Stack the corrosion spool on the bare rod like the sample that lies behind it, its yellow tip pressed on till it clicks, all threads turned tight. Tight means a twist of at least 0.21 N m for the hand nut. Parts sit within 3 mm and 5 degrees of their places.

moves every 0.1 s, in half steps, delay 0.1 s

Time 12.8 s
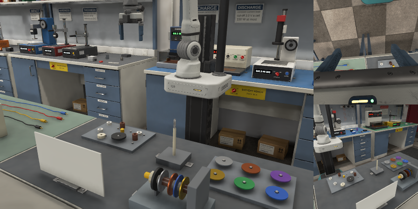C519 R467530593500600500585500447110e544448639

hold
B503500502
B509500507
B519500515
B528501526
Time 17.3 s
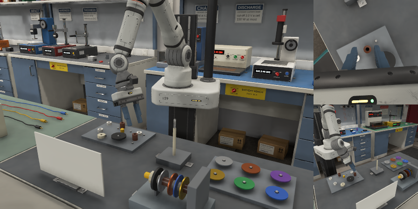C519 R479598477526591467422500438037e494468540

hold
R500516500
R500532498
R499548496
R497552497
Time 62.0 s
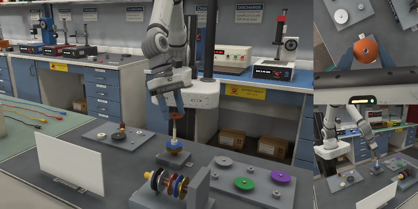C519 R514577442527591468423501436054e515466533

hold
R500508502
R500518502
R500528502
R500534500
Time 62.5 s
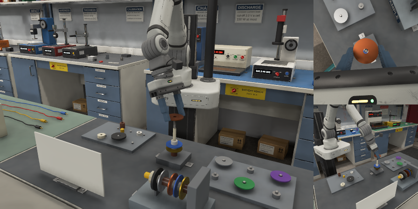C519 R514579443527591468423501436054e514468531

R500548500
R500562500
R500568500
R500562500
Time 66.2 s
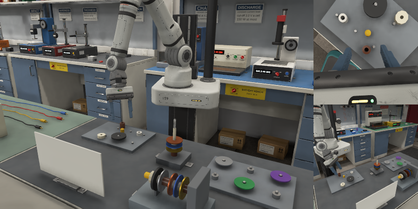C519 R463603504511591459403500474064e485465553

R499530496
R499538496
R500532498
R500520502
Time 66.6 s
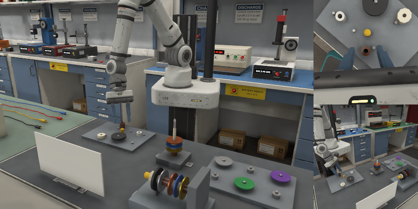C519 R462609504511591459403500474039e481469549

hold
hold
hold
R500498500500502500479
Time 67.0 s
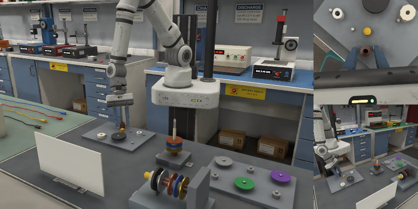C519 R462611504511591459403500474036e480470548

hold
R500500500
hold
hold
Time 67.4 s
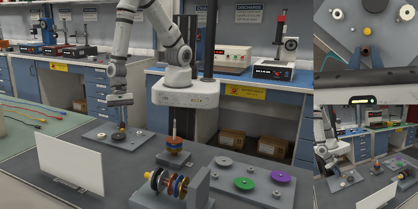C519 R462610504511590459403500475021e480470549

hold
R500490500
R500474500
R508450490500496500500
R523428473500494500500
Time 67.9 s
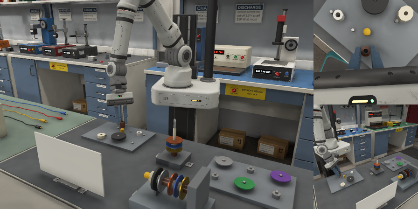C519 R462607504511591459403500475021e484467551

R542424448500490500500
R559438430500486500500
R568452418500482500500
R571456413500480500500
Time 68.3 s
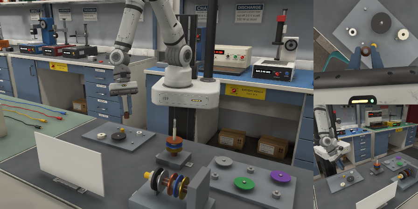C519 R472594493514591460406500467021e497461552

R573454413500482500500
R573454413500482498500
R573456413500482498500
R571456413498482498500
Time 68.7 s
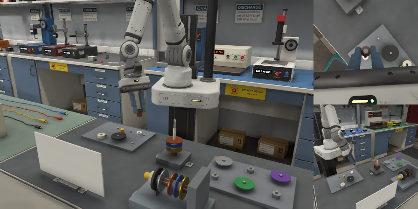C519 R487585475519591463411500454021e506460548

R573456413498482500500
R571456413500482500500
R573462413500482498500
R573470413500484498500
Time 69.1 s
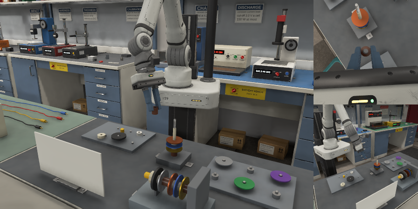C519 R501576457523591466417500444021e512461542

R566482424498486498500
R547494443498490500500
R527502465
hold
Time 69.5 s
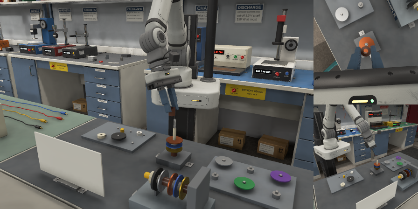C519 R513573443526591468423500437021e515465535

hold
hold
hold
R500508500
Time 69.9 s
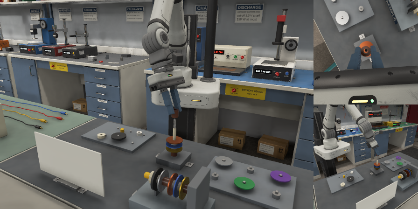C519 R514573443527591467423500437021e515465535

R500516500
R500526500
R500532500
R500548502
